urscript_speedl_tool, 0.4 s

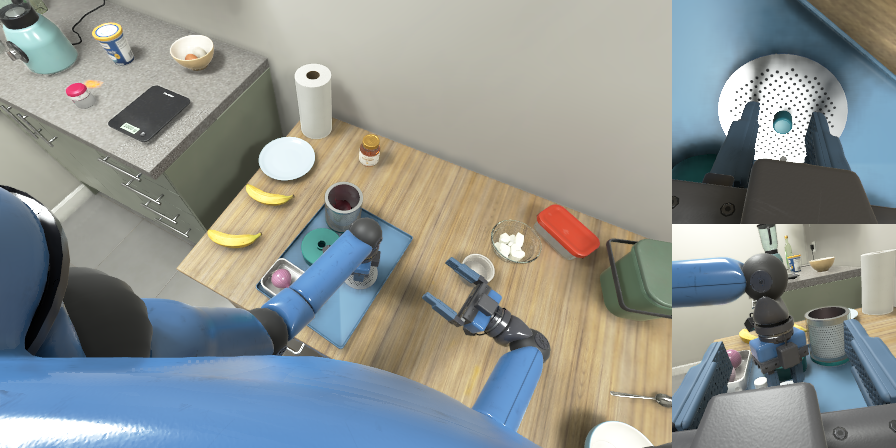R 236 704 255, -78 -13 61, 62 -1 78, 94. L 68 888 352, 0 100 0, -17 0 -99, 40. Base. Camera 917, 0 87 49, 100 0 0

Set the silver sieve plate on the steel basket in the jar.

speedl(in_tool([0.000, 0.000, 0.000, 0.00, 0.00, 0.00]), a=5) # right
rq_move(0) # right
speedl(in_tool([0.001, 0.002, 0.001, -0.01, 0.00, 0.00]), a=5) # left
rq_move(255) # left
set_base([0.000, 0.000, 0.000])
